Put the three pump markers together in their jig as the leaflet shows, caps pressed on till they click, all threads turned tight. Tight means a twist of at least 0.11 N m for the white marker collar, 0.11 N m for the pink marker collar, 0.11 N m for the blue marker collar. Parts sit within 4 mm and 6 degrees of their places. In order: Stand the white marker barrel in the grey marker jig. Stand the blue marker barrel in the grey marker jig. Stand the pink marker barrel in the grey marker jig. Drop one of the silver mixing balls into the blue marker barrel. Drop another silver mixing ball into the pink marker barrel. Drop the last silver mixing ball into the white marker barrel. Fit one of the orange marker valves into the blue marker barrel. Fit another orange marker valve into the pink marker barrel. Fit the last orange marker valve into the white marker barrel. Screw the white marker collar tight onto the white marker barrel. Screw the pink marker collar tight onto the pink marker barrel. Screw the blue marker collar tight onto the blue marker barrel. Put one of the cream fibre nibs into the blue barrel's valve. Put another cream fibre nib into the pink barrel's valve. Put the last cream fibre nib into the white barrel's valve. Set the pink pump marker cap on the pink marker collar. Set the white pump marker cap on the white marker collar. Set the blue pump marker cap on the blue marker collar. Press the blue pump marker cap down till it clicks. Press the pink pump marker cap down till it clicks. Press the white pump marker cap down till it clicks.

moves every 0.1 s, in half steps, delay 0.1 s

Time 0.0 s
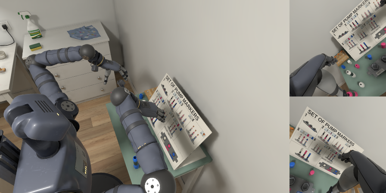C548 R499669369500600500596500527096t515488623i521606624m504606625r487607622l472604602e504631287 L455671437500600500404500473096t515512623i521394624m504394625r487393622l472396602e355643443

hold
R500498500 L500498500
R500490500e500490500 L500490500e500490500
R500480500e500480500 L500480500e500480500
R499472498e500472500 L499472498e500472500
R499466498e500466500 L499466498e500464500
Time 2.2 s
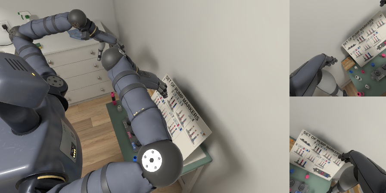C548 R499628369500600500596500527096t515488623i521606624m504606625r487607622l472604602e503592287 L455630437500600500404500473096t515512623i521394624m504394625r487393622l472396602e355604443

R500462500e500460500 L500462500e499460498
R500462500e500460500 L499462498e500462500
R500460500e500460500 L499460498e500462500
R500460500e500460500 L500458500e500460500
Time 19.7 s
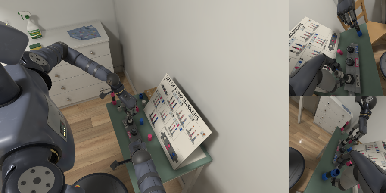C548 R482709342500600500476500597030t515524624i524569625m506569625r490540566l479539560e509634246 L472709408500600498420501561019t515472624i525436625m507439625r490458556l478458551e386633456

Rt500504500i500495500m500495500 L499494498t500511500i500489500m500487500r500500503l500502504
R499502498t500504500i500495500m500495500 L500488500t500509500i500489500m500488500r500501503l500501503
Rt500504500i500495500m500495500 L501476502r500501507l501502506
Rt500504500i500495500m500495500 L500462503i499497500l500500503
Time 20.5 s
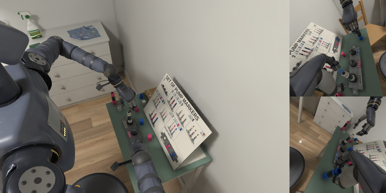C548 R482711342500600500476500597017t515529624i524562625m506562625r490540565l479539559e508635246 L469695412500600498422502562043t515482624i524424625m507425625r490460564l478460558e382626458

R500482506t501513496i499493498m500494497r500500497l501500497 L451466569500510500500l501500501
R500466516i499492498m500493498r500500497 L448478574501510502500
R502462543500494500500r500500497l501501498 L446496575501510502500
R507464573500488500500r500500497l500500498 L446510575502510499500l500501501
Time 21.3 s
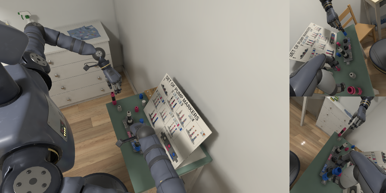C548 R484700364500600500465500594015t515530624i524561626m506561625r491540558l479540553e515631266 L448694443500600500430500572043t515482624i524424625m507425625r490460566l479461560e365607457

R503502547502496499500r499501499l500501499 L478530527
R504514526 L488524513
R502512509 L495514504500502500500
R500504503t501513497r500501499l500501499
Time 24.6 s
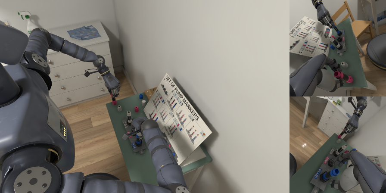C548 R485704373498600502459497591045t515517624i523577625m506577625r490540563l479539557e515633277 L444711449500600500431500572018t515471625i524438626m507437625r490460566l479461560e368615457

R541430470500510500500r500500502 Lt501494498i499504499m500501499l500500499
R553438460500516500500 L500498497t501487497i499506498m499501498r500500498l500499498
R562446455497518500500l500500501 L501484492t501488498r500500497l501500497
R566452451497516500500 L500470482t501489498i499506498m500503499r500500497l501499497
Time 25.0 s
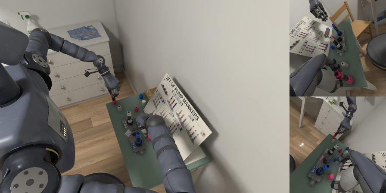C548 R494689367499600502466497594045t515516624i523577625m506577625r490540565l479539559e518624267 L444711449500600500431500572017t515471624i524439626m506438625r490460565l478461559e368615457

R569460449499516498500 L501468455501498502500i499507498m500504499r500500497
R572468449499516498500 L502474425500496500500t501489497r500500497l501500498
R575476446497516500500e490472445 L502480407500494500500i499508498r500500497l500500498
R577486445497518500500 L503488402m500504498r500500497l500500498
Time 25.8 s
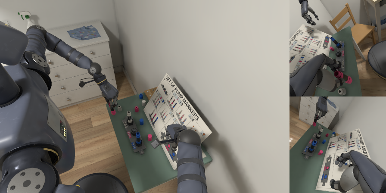C548 R525679344500600501491499600045t515516624i523577625m506577625r490540566l478540560e513615244 L446702418500600500428500569015t515469624i524439626m506438625r490459558l479460553e366612457

R538520473 L562490428500494500500r499499499l500499499e559558505
R522520486 L574492439
R509514495 L581492447498496501500
L583492455500496500500r500499499
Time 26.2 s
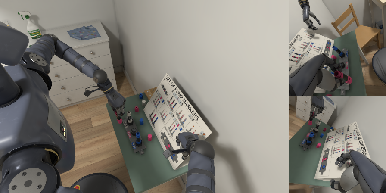C548 R534683337500600500493500600045t515516624i523577625m506577625r490540566l478540560e512617241 L459700401500600500426500567015t515469624i524439626m506438625r490458557l478459551e378625458

L574498460
L562502465500498500500
L544508475
L528514487
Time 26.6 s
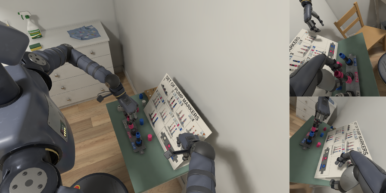C548 R534683337500600500493500600045t515516624i523577625m506577625r490540566l478540560e512617241 L475699392500600500425500566015t515469624i524439626m506438625r490458556l478458551e394637455

L510512494
hold
hold
hold
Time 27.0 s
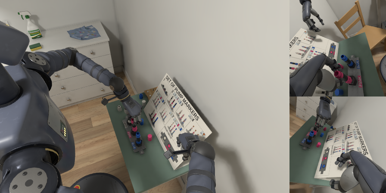C548 R534683337500600500493500600045t515516624i523577625m506577625r490540566l478540560e512617241 L479701390500600500424500565015t515469624i524439626m506438625r490458556l478458551e398640453

L497498503494498502500t502488497i498509497r500499500
L497498505488496505500
L500502506491496505500
L500506503
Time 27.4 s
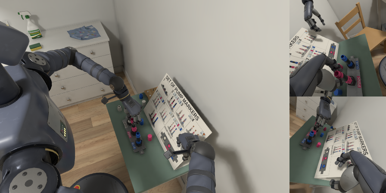C548 R534683337500600500493500600045t515516624i523577625m506577625r490540566l478540560e512617241 L478701390498600496423501564015t515469624i524439626m506438625r490457556l478458551e397639453

L499508498
L499512498
L500516500t501487496
L500518500
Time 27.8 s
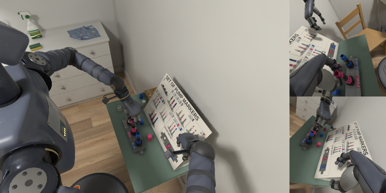C548 R534683337500600500493500600045t515516624i523577625m506577625r490540566l478540560e512617241 L478703391497600494423501564015t515469624i524439626m506438625r490457556l478458551e397640453

L500520500m500505499
L500520500t502487496
L500514500m500505498
L500508500
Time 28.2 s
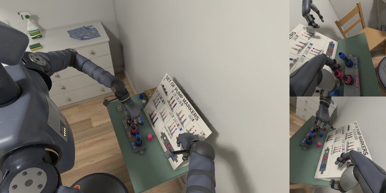C548 R534683337500600500493500600045t515516624i523577625m506577625r490540566l478540560e512617241 L478707391497600494423501564015t514469624i524439626m506438625r490457556l478458551e397642452

L500504500i498510497
Lt501489497i498508497m500503499
Lt501490497
hold
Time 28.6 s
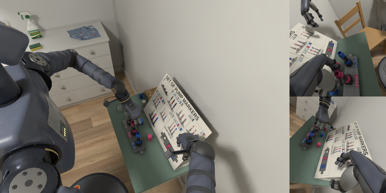C548 R534683337500600500493500600045t515516624i523577625m506577625r490540566l478540560e512617241 L478709391497600494423501564015t515469624i524439626m506439625r490457556l478458551e397642452

L499500498t501492498i499506498m500502499
Lt500497500i500502500m500501500
L500502500t500501500i500499500m500499500
Lt500502500i500498500m500498500
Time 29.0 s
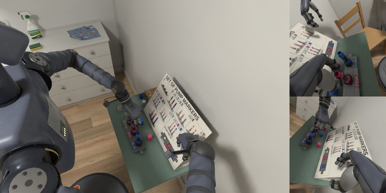C548 R534683337500600500493500600045t515516624i523577625m506577625r490540566l478540560e512617241 L478709391497600494423501564016t514471625i524439626m506438625r490457556l478458551e397642452

Lt500503500i500497500m500496500
Lt500504500i500496500m500495500
L500498500t501506500i500491500m500493500r500502503l500501501
L500494500t501504500i500493500r500501503l501502505
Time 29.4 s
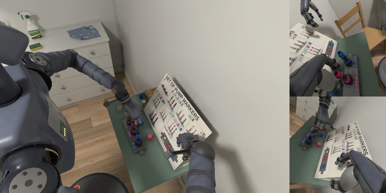C548 R534683337500600500493500600045t515516624i523577625m506577625r490540566l478540560e512617241 L478709391497600494423501564023t514474625i524436626m506434625r490457556l478458551e397642452

L500488500r500502506l500501504
L500476500l500501502
L500464500l500500502
L498460501r500500502
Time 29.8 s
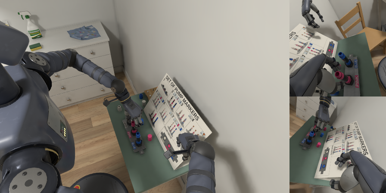C548 R534683337500600500493500600045t515516624i523577625m506577625r490540566l478540560e512617241 L478706391497600494423501564033t515478625i524429626m506429625r490459562l478460555e397641452

L499466498r500500502
L500480500r500500502l500500502
Lr500500502
L500500500
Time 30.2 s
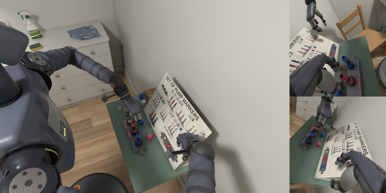C548 R534683337500600500493500600045t515516624i523577625m506577625r490540566l478540560e512617241 L478699391497600494423501564034t515478625i524429626m506429625r490459564l478460557e397639454

Ll501500501
hold
Lt500504501i499495501m499503498
Lt500514502i497484502m499516487
Lt500525500i496473500m499526469
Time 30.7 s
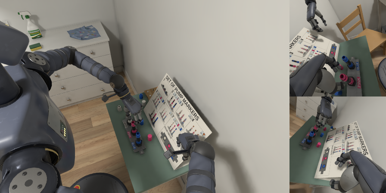C548 R534683337500600500493500600045t515516624i523577625m506577625r490540566l478540560e512617241 L478699391497600494423501564037t515480625i523425627m506432623r490459566l479460559e397639454

Lt500528498i495473497m500522461
Lt500521497i494483496m501510470l500501501
Lm501501482
Lm501500491
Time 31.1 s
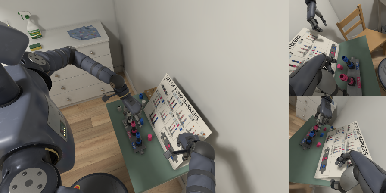C548 R534683337500600500493500600045t515516624i523577625m506577625r490540566l478540560e512617241 L478699391497600494423501564069t515511623i517396624m506457581r490459566l479461560e397639454

Lm500500495
L498500501500498500500t500496501i499504501
L499500511500488500500t500488501i500512501
L498500525502476499500t500485500i500512501
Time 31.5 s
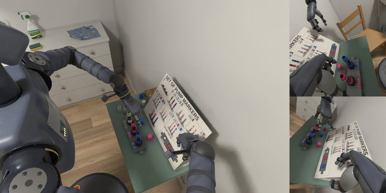C548 R534683337500600500493500600045t515516624i523577625m506577625r490540566l478540560e512617241 L478699391497600494422501562067t515510624i515399625m506457574r490459566l479461560e397639454

L497500539502460499500t500487497i500509498
L495502549502448499500t500489491i500509489
L496504556503442500500t501488484i501512482
L497504558503440500500t501491486i501510485
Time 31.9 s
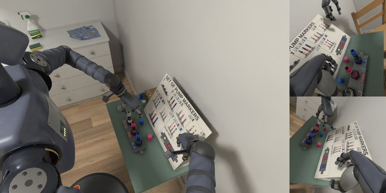C548 R534683337500600500493500600045t515516624i523577625m506577625r490540566l478540560e512617241 L477700400499600495406501534039t515491618i515416619m506457574r490459566l479461560e390638454

L501502557503440500500t501489491i501510492
L504502560503440500500t501489497i501510499
L507504573503442500500t501489499i501510500e492504497
L512504585503444500500t501492500i501505500e499502498
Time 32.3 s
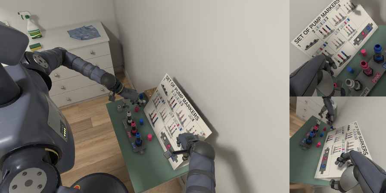C548 R534683337500600500493500600045t515516624i523577625m506577625r490540566l478540560e512617241 L478700414501600497401501489019t517477607i517430608m506457574r490459566l479461560e384639453

L523504591503444500500t499502500i500501499e510510497
L534506589501446502500t499503499i500503498m500500499r500500499l500499499
L549506582501446502500t500500499i500502500m500499500r500500501l500499500
L560506573503446503500t501497500m500500501r500500501
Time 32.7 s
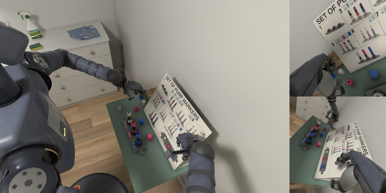C548 R534683337500600500493500600045t515516624i523577625m506577625r490540566l478540560e512617241 L484701434501600498414500450015t517476606i518434607m506457574r490459565l478461559e386641452

R502500499 L570510564504446502500t501496500m500500501
L575520554503450500500t500499499i500503499m500500499r500500499l501500500
L570542545501468502500t500499500i500501500m500499500r500501500
L558560537501488502500t500499500i500502500m500500499r500500499e563520472
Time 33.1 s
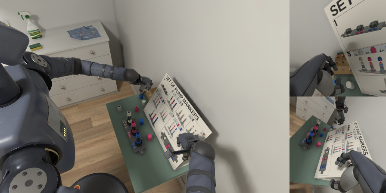C548 R534683337501600500493500600045t515516624i523577625m506577625r490540566l478540560e512617241 L499705447501600499439500421011t517472606i518436607m506457574r490459566l479460560e402651446

L539568524t500499501i500499501m500500501r499500500
L522564513502500499500i500499500r499500500
L508554503
L503538500
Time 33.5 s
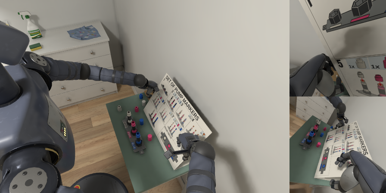C548 R534683337500600500493500600045t515516624i523577625m506577625r490540566l478540560e512617241 L507719452500600500441500419010t517471607i518435608m506457574r490460566l479460560e412655440

L502520499r501500500
hold
hold
hold
L502514499
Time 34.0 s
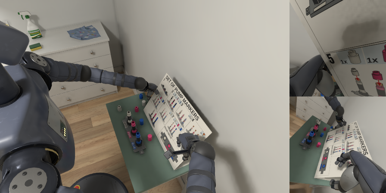C548 R534683337500600500493500600045t515516624i523577625m506577625r490540566l478540560e512617241 L507723452500600500441500419010t517471607i518435608m506456574r490460566l479460560e413657438

L502530499
L502534499
L500528500
L500520500
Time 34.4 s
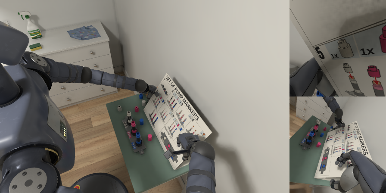C548 R534683337500600500493500600045t515516624i523577625m506577625r490540566l478540560e512617241 L507728452500600500441500419010t517471607i518435608m506456574r490460566l479460560e414659436

L500510500
hold
hold
Lt500496500i500504500
Lt500495500i500505500
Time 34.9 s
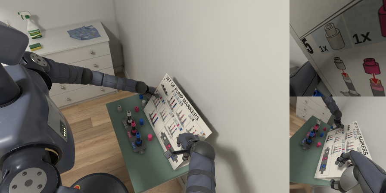C548 R534683337500600500493500600045t515516624i523577625m506577625r490540566l478540560e512617241 L507731452500600500441500419010t517471607i518435608m506456574r490460566l479460560e415660435

hold
Li500505500
Lt500499500i500505500
Lt500499500i500505500
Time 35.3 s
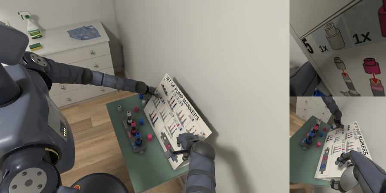C548 R534683337500600500493500600045t515516624i523577625m506577625r490540566l478540560e512617241 L507731452500600500441500419003t517466607i518440608m506456574r490460566l479460560e415660435

Lt500503500i501505500
Li501505500
Lt500501500i500501500
Lt500496498i500502498m500500499r500500499l500500499
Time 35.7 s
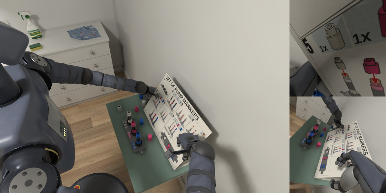C548 R534683337500600500493500600045t515516624i523577625m506577625r490540566l478540560e512617241 L507731452500600500441500419001t517468607i519446608m506456574r490460566l479460560e415660435

Lt500494498i500502498m500500497r500500497l500500497
L499498498t501495498i501503498
L499480498i501504498m500500497r500500497l500500497
L499456498m500500497r500500497
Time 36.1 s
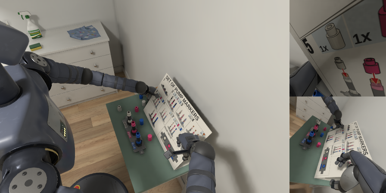C548 R534683337500600500493500600045t515516624i523577625m506577625r490540566l478540560e512617241 L507730452500600500441500419000t517465606i519446608m506456572r491460564l479460557e414660436

L499428496m500500497l500500498e489474528
L495410491m500500497r499500497l500499498
L489402481500502500500
L480406467500504500500m500500497r500499498l500499498
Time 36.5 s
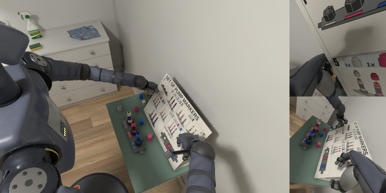C548 R534683337500600500493500600045t515516624i523577625m506577625r490540566l478540560e512617241 L507716451500600500441501419000t518465606i519446608m506456568r490460560l479460555e412655441

L470420447498506501500
L461438430498508501500
L455464417500508500500m500499499r500499499e478496505
L453486408500506500500e483506499
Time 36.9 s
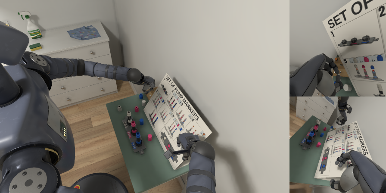C548 R534683337500600500493500600045t515516624i523577625m506577625r490540566l478540560e512617241 L501698440501600500438500422000t518465606i519446608m506456565r490459558l478459553e407652445

L455496404498506501500
L459500400500508503500
L467500400498508501500
L474500399498506501500
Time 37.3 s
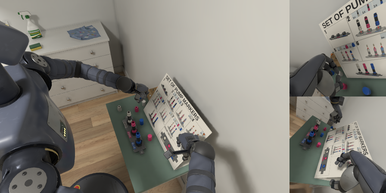C548 R534683337500600500493500600045t515516624i523577625m506577625r490540566l478540560e512617241 L491696420501600501434501425000t518465606i519446608m506455565r490458558l478459553e404655443

L482500397500506500500
L488500394500508500500e540534455
L494502395498508501500e546532450
L497506398501506502500e547532441
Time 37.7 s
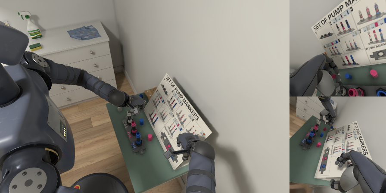C548 R534683337500600500493500600045t515516624i523577625m506577625r490540566l478540560e512617241 L486696397501600500430501429000t518465606i519446608m506455565r490458558l478459553e410662434

L497516408e539532441
L499524425498502501500e527528448
L498530452e511520467
L499530477500500500500
